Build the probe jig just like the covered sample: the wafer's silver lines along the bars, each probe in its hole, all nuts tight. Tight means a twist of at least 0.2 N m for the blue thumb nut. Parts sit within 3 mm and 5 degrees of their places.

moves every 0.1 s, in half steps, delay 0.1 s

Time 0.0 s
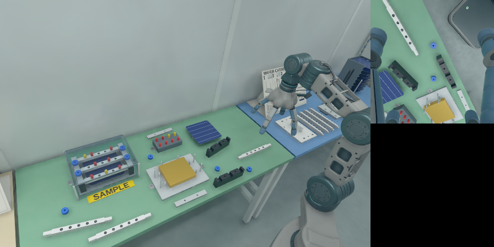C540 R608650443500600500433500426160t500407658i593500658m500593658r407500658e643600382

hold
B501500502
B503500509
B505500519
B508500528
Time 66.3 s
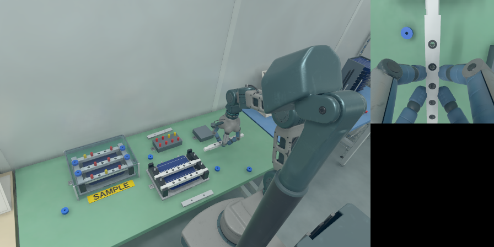C540 R565699457501600500525500597026t500478657i523500657m500523656r477500657e594604398

R378488463
R378486461
R378486461
R378488461
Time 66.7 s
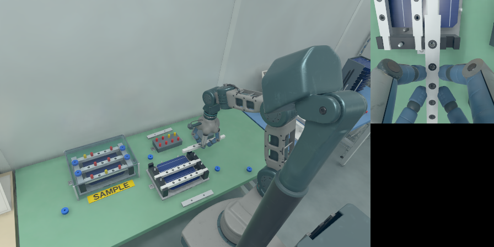C540 R536695448500600500525500597026t500478657i523500657m500523656r477500657e581604401

R378490463
R383494464e430518517
R406512471
R443538481
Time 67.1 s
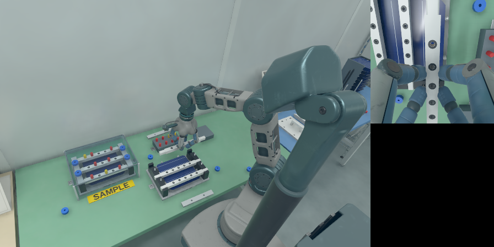C540 R511694441501600500525500597026t500478657i523500657m500523656r477500657e567607404

R475554493
R494556499
R500550500
R502546500
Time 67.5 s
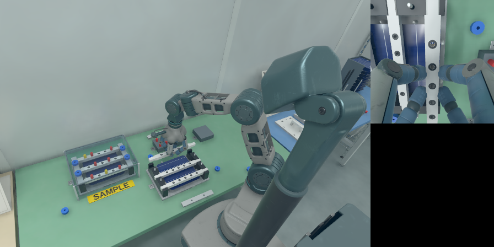C540 R506705439500600500524500597026t500478657i523500657m500523656r477500657e562610407

R502534500
hold
hold
hold
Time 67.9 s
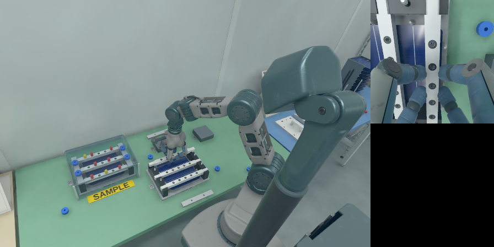C540 R506711439500600500525500597026t500478657i523500657m500523656r477500657e561611407

R498506500
R498512500
R500516500
R500516500i488499495m500490496r511499495
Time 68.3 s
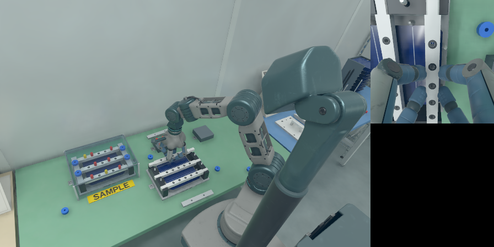C540 R506712439500600500524500597026t500478657i523500657m500523656r477500657e560611408

R500516500
R500516500
R500510500
hold
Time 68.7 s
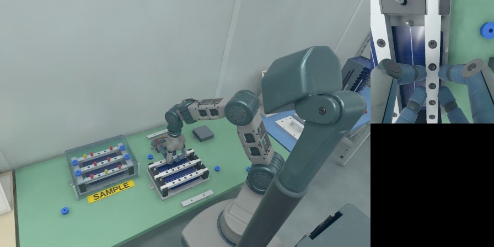C540 R506715439500600500524500597026t500478657i523500657m500523657r477500657e559612408

hold
R500502500t500504499i494499498m500495499r506499498
Rt500499500i501500500m500500499r501500500
Rt500498500i502500500m500502500r498500500
R500502500t500496500i504500500m500504500r496500500
Rt500493500i507500500m500507500r493500500
R500498500t500492500i508500500m500508500r492500500
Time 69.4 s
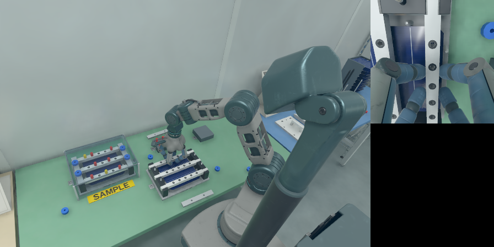C540 R506716439500600500524500597033t500474657i526500657m500526657r474500657e559613409

R500488500t500495500i505500500m500505500r495500500
R500478500i502500500m500502500
R500474500
R500476500
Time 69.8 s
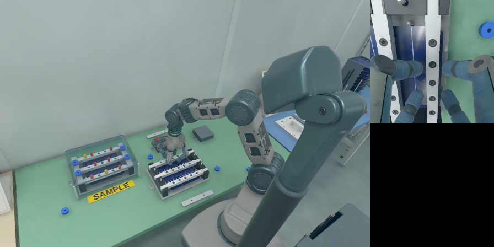C540 R506713439500600500524500597045t500468657i532500657m500532657r468500657e560612408

R500486500
hold
hold
R499474506t500504500i495500500m500496500r504500500
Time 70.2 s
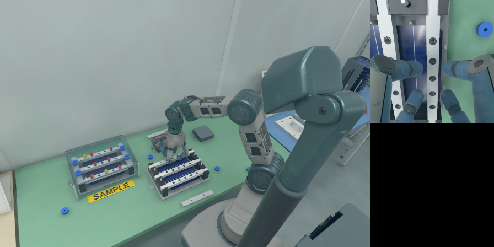C540 R506710439500600500524500597045t500468657i532500657m500532657r468500657e561611407

R494452517
R482458553502500502500t500504500i495500500r504500500
R469478589504498503500t500501500i499500500m500500501r501500500e474522537
R462496616507496505500t500505498i492500497m500492497r508500497e462536553
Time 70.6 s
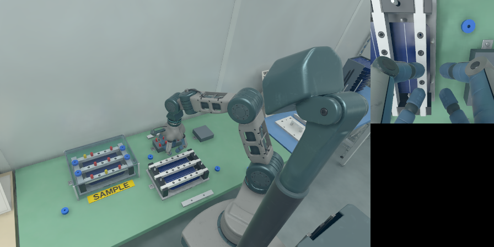C540 R502703449499600501524499597037t500472657i527500657m500529657r472500657e559612411

R461506624509496505500t500501500i499500500m500498500r501500500e455544560
R457510626509498505500t500505498i492500497m500492497r508500497
R455514626509496505500t500509496i486500494m500487494r514500494
R457514626511496507500t500501500i498500500m500499500r502500500
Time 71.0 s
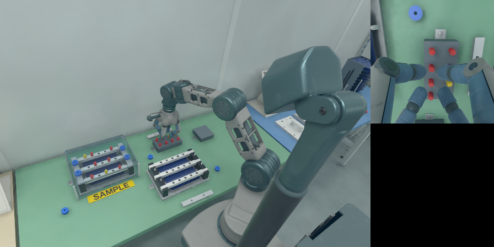C540 R495704472496600505522496597028t500476656i522500655m500523655r478500655e552619421

R462520618511498507500t500495503i507500503m500506503r493500503
R472540586509498505500
R482562551
R493564521t500499500i503500501
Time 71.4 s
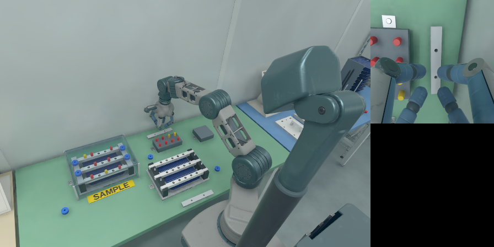C540 R488710493493599510520492598032t500474658i524500657m500525657r475500657e542629434

R497554506
R500532500
hold
hold
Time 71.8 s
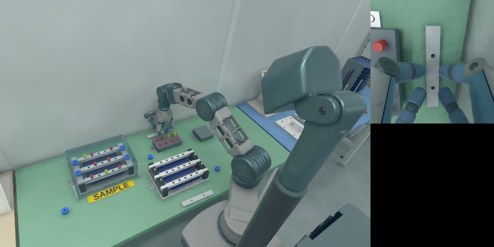C540 R487720495492599511520491598034t500473657i526500657m500526657r474500657e539634437

hold
R496516502
R495532505502500500500e495524505
R497534504
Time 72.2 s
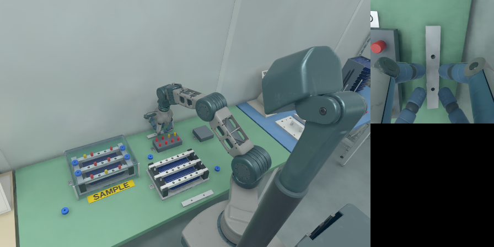C540 R487722495492599511520491598034t500473657i526500657m500526657r474500657e539635437

R502526502
R513514508
R526506517
R537500520
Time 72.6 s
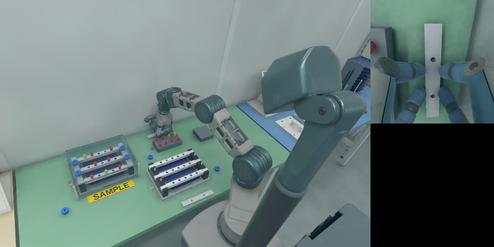C540 R488726497492599512520490597034t500473657i526500657m500526657r474500657e539638438

R537500522
R535500520
R535500520
R537500522
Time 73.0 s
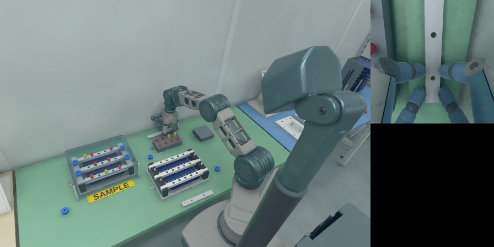C540 R496726501492599512520490597034t500473657i526500658m500526657r474500657e543638440

R537500522
R535502522
R535500520
R535500522
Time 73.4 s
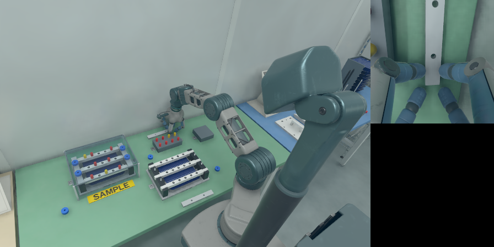C540 R504726506492599512520490597034t500473657i526500658m500526657r474500657e548638443

R537500520
R536500514
R535500504
R532500494
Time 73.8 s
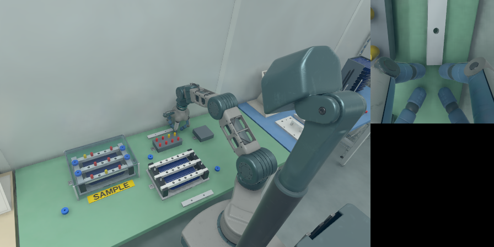C540 R512726509492599512520490597034t500474657i526500658m500526657r474500657e553637444

R529500486e525492489
R524500481
R522500483
R513500490
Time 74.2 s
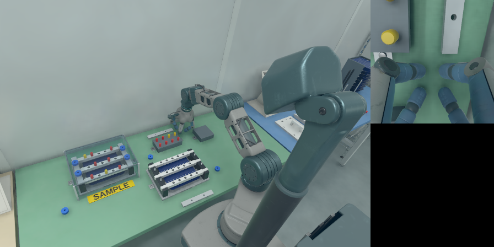C540 R517726506492599512520490597034t500474657i526500658m500526657r474500657e558635441

hold
R500500498
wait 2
R487486508498502498500t500494500i506500500m500506500r494500500
R471472514496502499500
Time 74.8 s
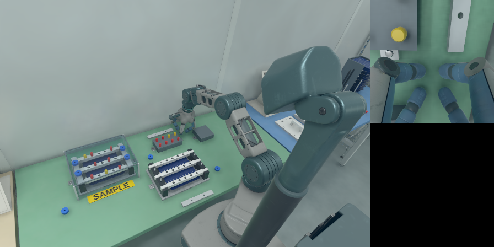C540 R518726505492599512520490597034t500473657i527500658m500526657r473500657e557634441

R450470506496502497500t500496500
R441476493496504497500i502500500
R431486478496504497500
R427496467
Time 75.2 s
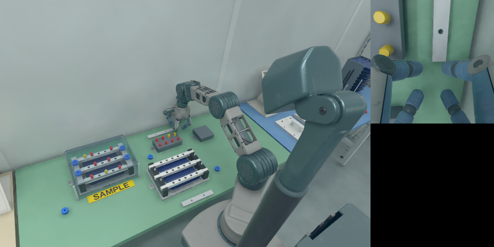C540 R509721506494599509522493597045t500468657i532500658m500532657r468500657e551635443

R425502461498500498500
R426502459498500498500e456512485
R438502467
R455500475
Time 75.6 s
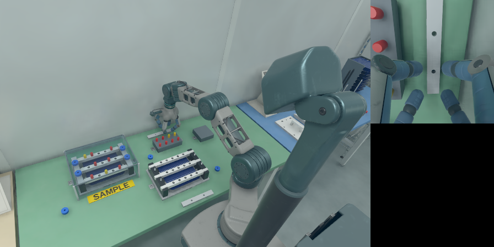C540 R494720498496600507523494597045t500468657i532500658m500532657r468500657e541637440

R474500487500502500500
R491500495
hold
hold
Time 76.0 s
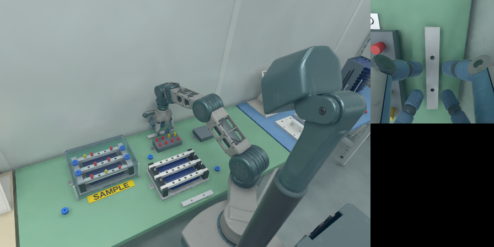C540 R487721495496600507524494597045t500468657i532500658m500532657r468500657e537637439

hold
R498514502
R499528504498498500500
R499532504
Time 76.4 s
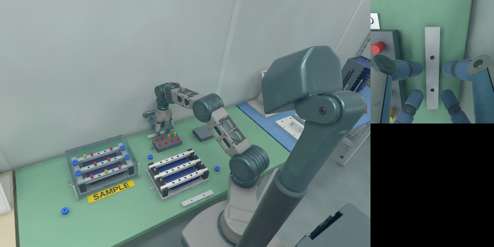C540 R487722495496600506524495597045t500468657i532500658m500532657r468500657e536639440

R500526502500500500500
R502516500
hold
hold
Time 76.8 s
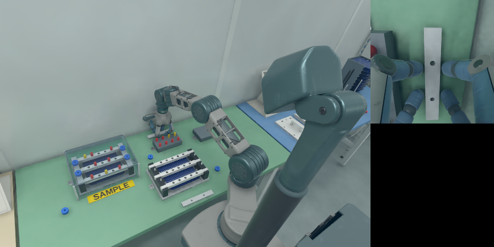C540 R487727496496600506523495597045t500468657i532500658m500532657r468500657e536640441

Rt500504500i495500500m500496500r504500500
hold
Rt500504500i495500500m500496500
Rt500504500i495500500m500496500r504500500
Rt500504501i495500500m500496501
Rt500499500i500500499m500496500r504500500
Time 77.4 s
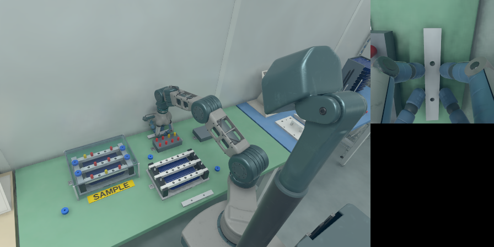C540 R487727496496600506523495597036t500473657i527500658m500528657r472500657e536640441

Rt500501499i496500498m500498499r501500499
Rt500504498i491500497m500494497r505500498
Rt500507497i487500495m500490495r509500496
Ri489500496
R509502505
R522502513m500493497
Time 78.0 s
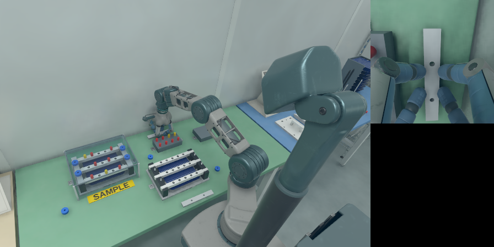C540 R487727496496600506523495597031t500474656i525500657m500524656r474500656e536640441

R535502522m500494498
R541502523
R541502523
R541502523
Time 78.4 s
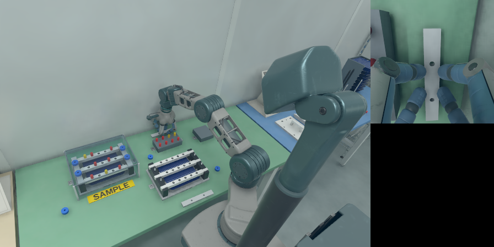C540 R494727500496600506523495597030t500475656i524500657m500524656r474500656e540640442

R541502523
R541502523
R539502523
R541502523e524508511
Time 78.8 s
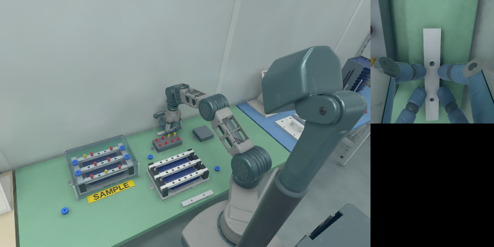C540 R502727504496600506523495597030t500475656i524500657m500524656r474500656e544640445

R541502521t500504499i493499497m500496499r507499498e525508509
R543502521i494499498m500498499r505499498
R540502513i494499498r505499498
R536502502i494498498r505498498
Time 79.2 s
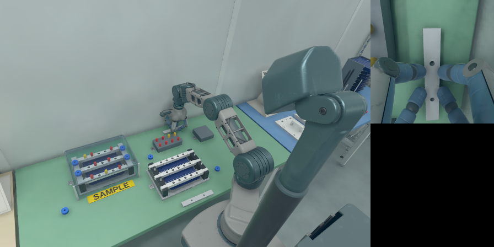C540 R509727508496600506523495597030t500475657i524500657m500524656r475500656e548641446

R533502492i494498498r505498498
R531502486i494498498r505498498
R520504485i494498497r505498498
Ri494498497r504498498
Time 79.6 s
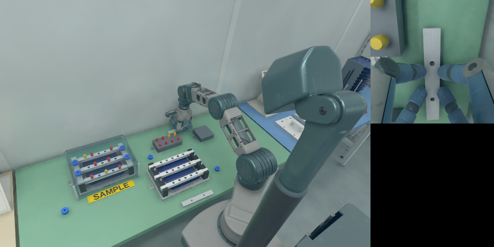C540 R515726507496600506523495597030t500475657i524500657m500524656r475500656e553638445

Ri494498498r504498499
Ri495498498r504498498
Ri495498498r503498499
Rt500503499i496499499r503499499
Rt500501500i499500500m500499500r501500500
Rt500499500i501500500m500501500r499500500
Rt500497500i503500500m500503500r496500500
Rt500495500i505500500m500506500r494500500
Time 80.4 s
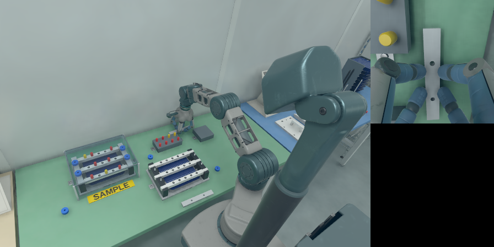C540 R516726506496600506523495597031t500474657i525500657m500525656r476500656e554637444

Rt500493500i508500500m500508501r492500501
R500498500i509500500m500509501
R502482498500498500500t500495501i506500500m500504501r497500501
R503464496500494500500i502500501
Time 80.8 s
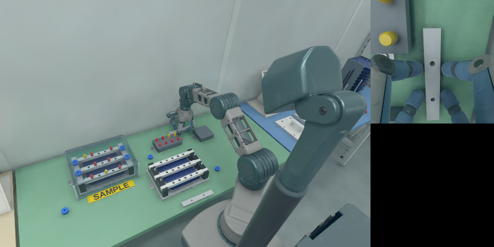C540 R516726506496600506523495597047t500467657i534500657m500533657r468500657e554636444

R512448482500480498500t500499501r499500501
R518444470498468496500
R518462470498468496500t500501500i499500500
R512486480498478496500
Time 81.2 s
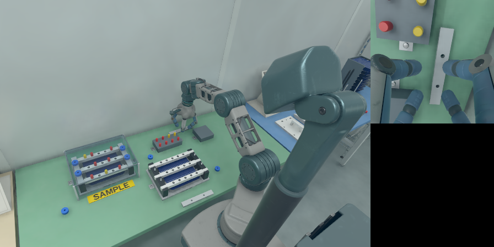C540 R519716502497600505507495600048t500466658i534500658m500533657r467500657e557631441

R505502491498488498500
R501500496
R502500498500500500500
R500500500
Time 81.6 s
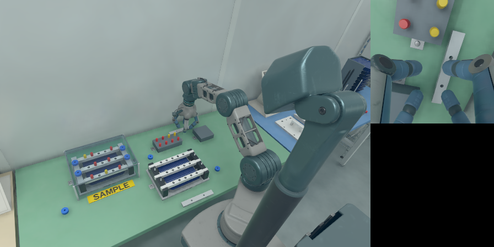C540 R520716500497600504499496600047t500467657i533500658m500533657r467500658e558629439

hold
Rt500497501i505500502m500503501r495500502
Rt500483505i521500504m500517505r479500504
Rt500465505i553500502m500539505r441500499
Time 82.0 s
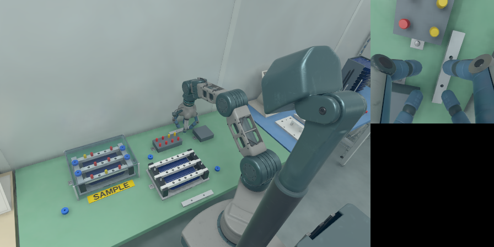C540 R520716500497600504500496600050t500465658i536500658m500535658r464500659e558629439

Rt500453500i576500486m500547501r428500489
Rt500458496i562500482m500544496r438500482
Rt500473495m500528495r464500483
Ri515500490
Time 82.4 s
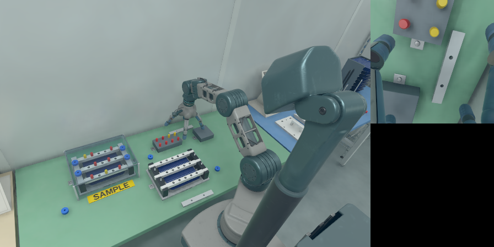C540 R520716500497600504500496600152t500413660i608500650m500584660r392500650e558629439

Ri509500493r488500491
Ri507500495m500502499
R498498502500494500500t500512499i507500494m500489499r494500495
R497496506500486498500i505500496
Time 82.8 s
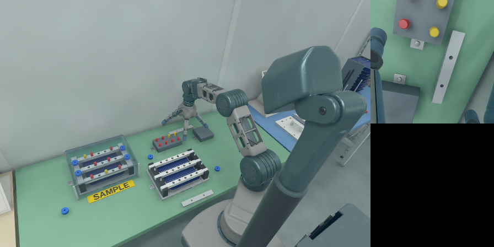C540 R520716500497600504499496600160t500407658i620500641m500593658r378500640e558629439

R493496509500478498500t500510499m500490499
R493496511500476498500t500511500m500490500
R495494511498476498500t500512500m500488500e493514511
R493494511498476498500t500512500m500488500e491514511
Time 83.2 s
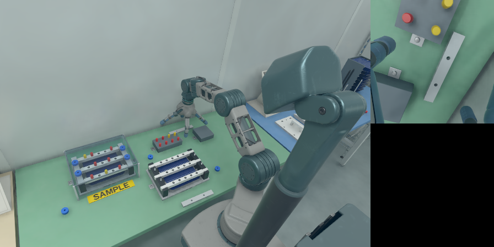C540 R519715502498600503484497599136t500424658i624500638m500578658r376500639e557630440

R493496511500476498500t500511500m500489500e491514509
R493494511500476498500t500512500m500489500
R495494509498476498500t500512500m500488500
R493494511498476498500t500512500m500489500
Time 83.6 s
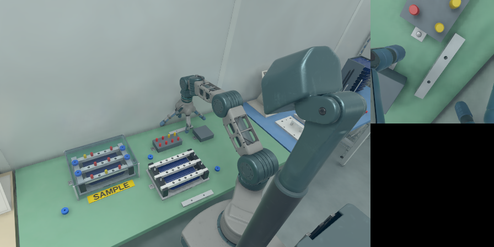C540 R518713504499600502466498594107t500439658i624500638m500565658r376500638e555633442

R493500511498476498500t500512500m500488500
R493504511500476498500t500512500m500488500
R495514509500480498500t500512500m500488500
R497528506500488498500t500512500m500488500
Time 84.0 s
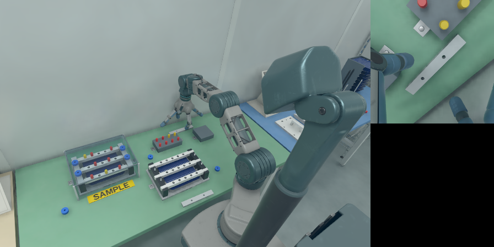C540 R517714506500600500450500587078t500454658i624500638m500551658r376500638e553635445

R498536502500494500500t500512500m500487500
R498536500t500512500m500487500
R502526500t500512500m500487500
R500512500500500500500t500506500m500487500
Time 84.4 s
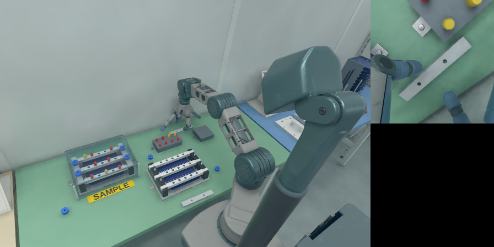C540 R516721507500600500446500584044t500471658i624500638m500534658r376500638e552639446

R500502500t500505500m500494500
Rt500502500m500494500
Rt500506498i498500502m500493497
R500502500t500501500i500500501m500497500
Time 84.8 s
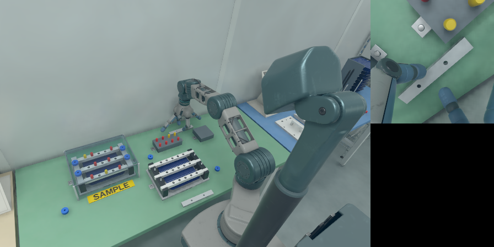C540 R516721507500600500446500584032t500475658i624500638m500526658r376500638e552639446

R500512498t500499500
R502524498i501500499
R502528500m500501500
R502526500
